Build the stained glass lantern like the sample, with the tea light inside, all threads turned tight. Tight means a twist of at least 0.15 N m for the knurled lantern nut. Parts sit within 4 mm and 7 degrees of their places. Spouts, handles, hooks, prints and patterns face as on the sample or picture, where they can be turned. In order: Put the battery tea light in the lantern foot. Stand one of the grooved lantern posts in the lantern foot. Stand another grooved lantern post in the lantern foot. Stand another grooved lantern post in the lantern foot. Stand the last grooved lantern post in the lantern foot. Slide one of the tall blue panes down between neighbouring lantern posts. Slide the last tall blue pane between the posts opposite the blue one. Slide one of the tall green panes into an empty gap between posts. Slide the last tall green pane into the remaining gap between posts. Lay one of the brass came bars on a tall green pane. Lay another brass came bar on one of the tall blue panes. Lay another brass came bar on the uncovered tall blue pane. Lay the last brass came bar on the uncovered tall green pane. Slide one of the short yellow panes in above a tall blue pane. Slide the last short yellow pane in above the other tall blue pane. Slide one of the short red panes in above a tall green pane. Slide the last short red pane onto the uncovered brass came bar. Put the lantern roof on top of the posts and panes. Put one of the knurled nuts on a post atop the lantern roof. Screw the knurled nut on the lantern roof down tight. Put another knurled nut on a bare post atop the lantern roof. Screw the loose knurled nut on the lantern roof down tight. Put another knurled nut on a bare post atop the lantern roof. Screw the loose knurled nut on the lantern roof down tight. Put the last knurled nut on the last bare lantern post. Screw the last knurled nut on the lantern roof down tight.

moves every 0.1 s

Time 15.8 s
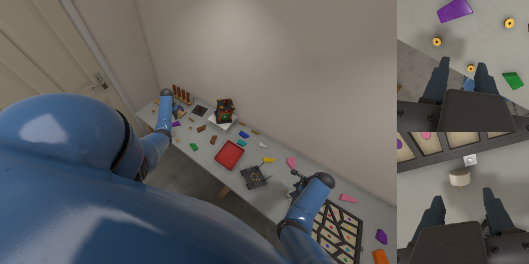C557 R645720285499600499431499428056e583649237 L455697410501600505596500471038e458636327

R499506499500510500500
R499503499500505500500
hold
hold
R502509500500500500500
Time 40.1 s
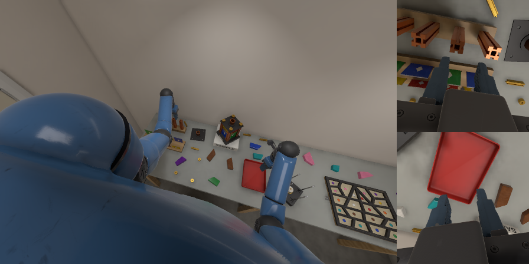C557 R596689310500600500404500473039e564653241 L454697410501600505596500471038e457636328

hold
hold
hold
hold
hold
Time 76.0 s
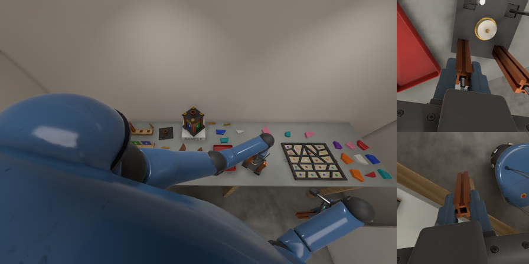C557 R638692254504600496427500431022e568656221 L589707334503600503581499441022e516633297

hold
L500500500
hold
hold
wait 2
R499497511 L500488500
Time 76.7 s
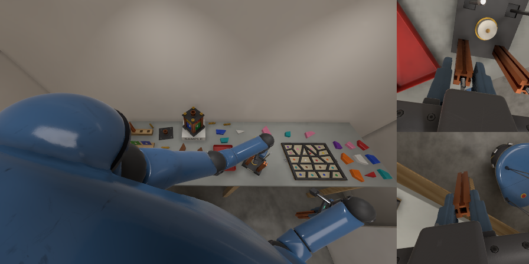C557 R638692254504600496427500431022e568656221 L588707334503600503581499441031e516632297

R498494524500499500500 L500474500
R497492536500498500500 L500462500
R496491545500497500500 L498454502
R496490549 L491457509500502500500
R496489550501498500500 L483467518500503501503
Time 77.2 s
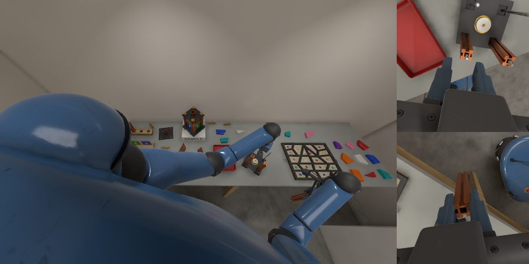C557 R636687277504600495430500429022e574653230 L586686337504600504579499439031e514635297

R496489550501497500500 L474482528500503501500
R496489550500497500500 L468494537500503500500
R496489550500498500500 L464501540500504500500
R497489550501498500500 L464502540500504500504
R497489550501497500500 L465504539500503500500
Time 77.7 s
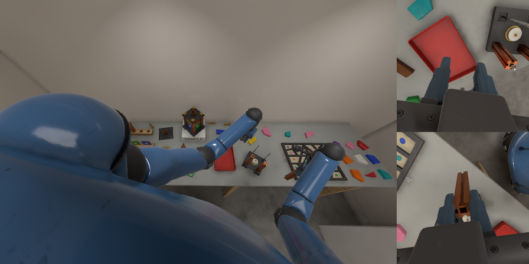C557 R635682304504600496433500425022e582646246 L568683357504600503575499434035e506637304

R496489550501497500500 L465506538500503500500
R496489549501497500500 L465511538501503500500
R497489549 L466515537501503500500
R496489550501498499500 L468519536500504501500
R493490549500497499500 L470521534500503501503
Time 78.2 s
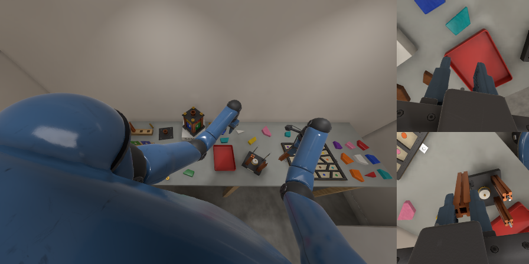C557 R633676332505600496437500422022e587632266 L550691378504600503571499429035e498637313

R488492548500497500500 L476519527501502500500
R482494546501497500500 L482515518501502500500
R474496541501498500500 L491508509
R468498535501498500500
R471500526501498500500
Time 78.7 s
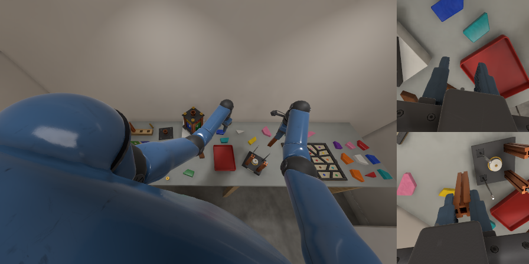C557 R620675355505600497441500419022e585615283 L544697385504600503569500428038e495635318

R478501517
R489500508500499500500
R497499502
hold
hold
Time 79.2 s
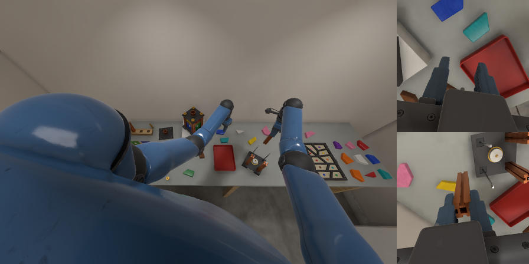C557 R616675359505600497442500419022e583612286 L544697385504600504569500428038e495635318

hold
hold
hold
hold
hold
R501489492
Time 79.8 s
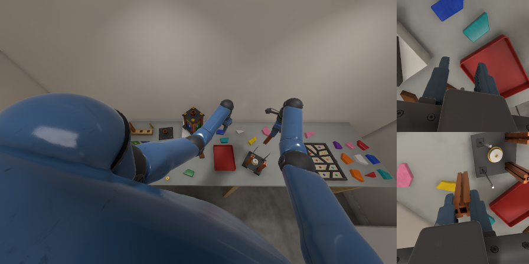C557 R616675358505600497442500419022e583612286 L544697385504600504569500428038e495635318

R502480483
R503481470
R504485459500501500500 L499499499
R504491459
R503497468
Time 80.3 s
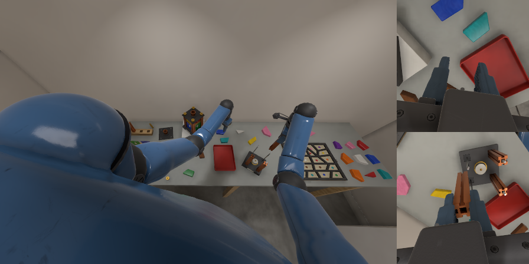C557 R618667341505600498441501419022e581628274 L544697385504600504569500428038e495635318

R502503482
R501506495
R500507500
R500507501
R500504500
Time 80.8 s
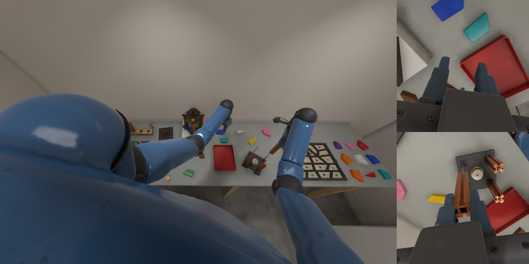C557 R618670338505600497441500419022e581632270 L544697385504600504569500428038e495635317

hold
hold
R499509499
R500520499
R500530500
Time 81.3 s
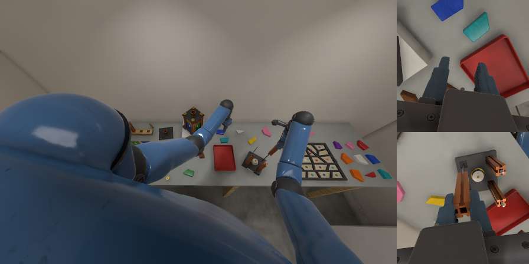C557 R618677338505600497441501419022e581633269 L544697385504600504569500428038e495635318

R500537500
R500540499
R500540499
R500539499
R500536499500500500500
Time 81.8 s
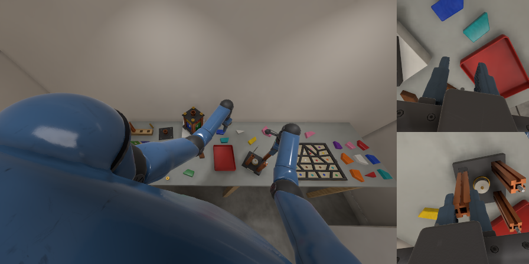C557 R618699338505600497441501419022e580634268 L544697385504600504569500428038e495635318

R500527499
R500518499
R500511499
R500506498
R500502498
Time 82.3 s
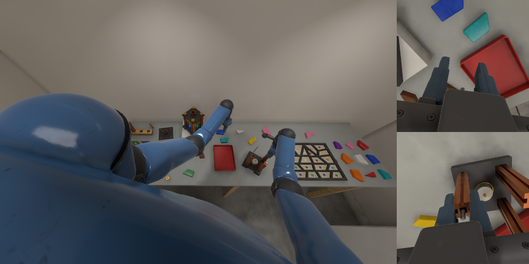C557 R618707338505600497441501419022e581633269 L544697385504600504569500428038e495635318

hold
hold
R500500498500500500510
hold
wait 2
R500499500
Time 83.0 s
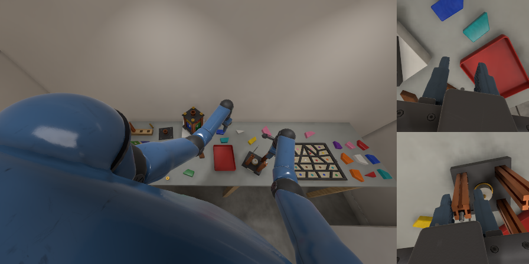C557 R618707338505600497441501419032e581633269 L544697385504600504569500428038e495635318

hold
hold
hold
hold
R500487500 L500489500
R499474500 L500477500
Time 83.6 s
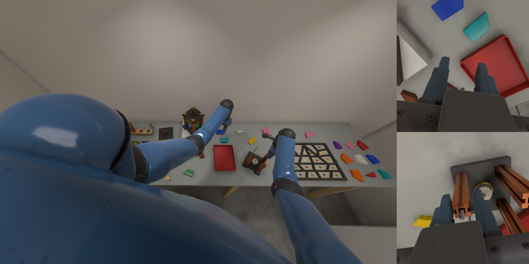C557 R618705338505600497441501419032e580633268 L544695385504600504569500428038e495635318

R498461500 L500465500
R494454502499500500497 L500458499
R482456508 L500462500
R469463513 L500473500
R460470510500500500496 L499487500
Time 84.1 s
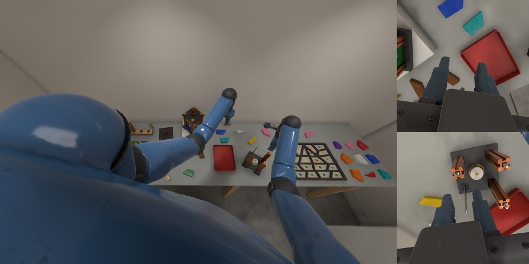C557 R610683342505600497441501419029e577634270 L544677385504600504569500428038e496634319

R457475503500500500495
R463482497
R473487496 L500499499
R486493497
R496498499
